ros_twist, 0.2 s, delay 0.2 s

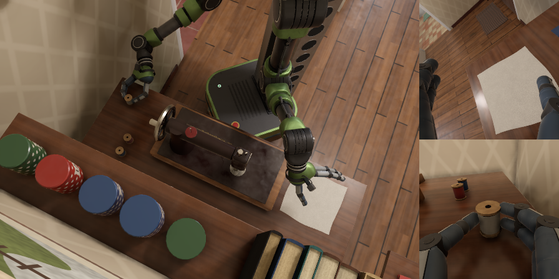R 623 54 36, 73 68 -12, 68 -73 1, 25, tips 0 -21 144, 12 21 146, -12 22 146. L 96 665 179, -56 56 -61, 81 25 -52, 126, tips 0 75 145, 12 -74 147, -12 -74 147. Camera 500 719 1271, -10 -30 -95, -94 33 -1

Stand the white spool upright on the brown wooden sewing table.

right_twist: {linear: {x: 0.001, y: 0.000, z: -0.035}, angular: {x: -0.04, y: 0.03, z: 0.00}}
right_gripper: {position: 0.010}
right_thumb: {thumb_x: 0.000, thumb_y: 0.000, thumb_z: 0.000}
right_index: {index_x: 0.000, index_y: 0.000, index_z: 0.000}
right_middle: {middle_x: 0.000, middle_y: 0.000, middle_z: 0.000}
left_twist: {linear: {x: 0.000, y: 0.000, z: 0.000}, angular: {x: 0.00, y: 0.00, z: 0.00}}
left_gripper: {position: 0.126}
left_thumb: {thumb_x: 0.000, thumb_y: 0.000, thumb_z: 0.000}
left_index: {index_x: 0.000, index_y: 0.000, index_z: 0.000}
left_middle: {middle_x: 0.000, middle_y: 0.000, middle_z: 0.000}
